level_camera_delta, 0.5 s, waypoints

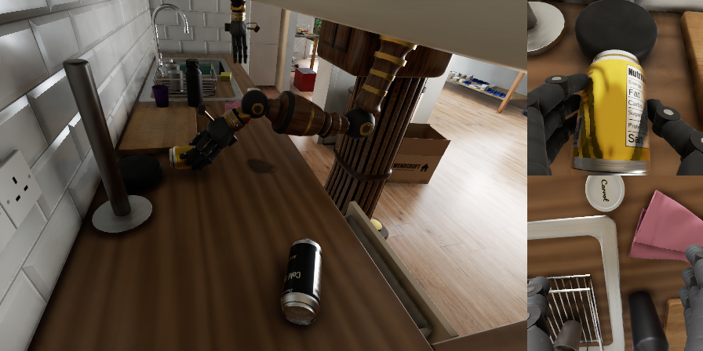R -103 260 1330, 0 100 0, 23 0 -97, 126, tips 0 -75 145, 23 74 147, 0 74 147, -23 74 147. L -184 403 668, -76 62 -18, -23 0 97, 59, tips 0 38 145, 23 -33 146, 0 -39 147, -23 -37 146. Camera 1374, 4 57 82, 100 -7 0

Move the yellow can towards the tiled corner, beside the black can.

R500500501500500500500 L501488499500500500485t500478495i500509499m500517497r500514498
